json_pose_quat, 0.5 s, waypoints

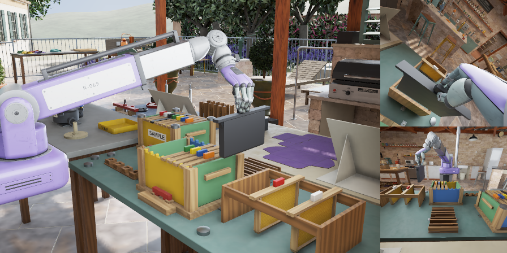R 653 -281 1148, 0 -1 -100, 0 -100 1, 8, tips 15 40 123, 23 62 123, 3 63 124, -12 65 119, -28 67 108. Base. Camera -246 -1086 1398, 62 74 -25, 76 -65 0
{"arm": {"position": [0.653, -0.281, 1.148], "rotation": [0.007, 1.000, 0.000, -0.002], "gripper": 0.008, "thumb": [0.015, 0.040, 0.123], "index": [0.023, 0.062, 0.123], "middle": [0.003, 0.063, 0.124], "ring": [-0.012, 0.065, 0.119], "little": [-0.028, 0.067, 0.108]}, "base": [0.000, 0.000, 0.000]}

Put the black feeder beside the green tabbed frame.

{"arm": {"position": [0.633, -0.078, 1.153], "rotation": [0.002, 1.000, 0.000, -0.001], "gripper": 0.000, "thumb": [0.017, 0.059, 0.115], "index": [0.022, 0.051, 0.119], "middle": [0.004, 0.055, 0.121], "ring": [-0.013, 0.065, 0.119]}}
